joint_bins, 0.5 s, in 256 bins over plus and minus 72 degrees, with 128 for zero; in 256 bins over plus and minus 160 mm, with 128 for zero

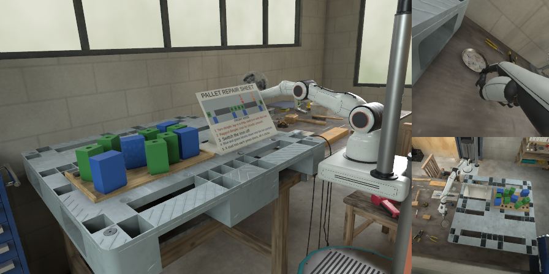R joints 13 68 38 -14 45 -8, 918 -175 860, -4 1 -100, 97 -26 -4, 0, tips 46 111 134, 41 156 172, 8 57 90, -14 54 83, -31 53 77. Torso joints 522. Base. Camera -329 1265 1396, 72 -63 -28, -67 -74 -6

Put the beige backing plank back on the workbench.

130 113 140 130 132 123 0 128 128 128 128 128 128 128 128 128 128 128 128 128 128 128 128 128 128 128
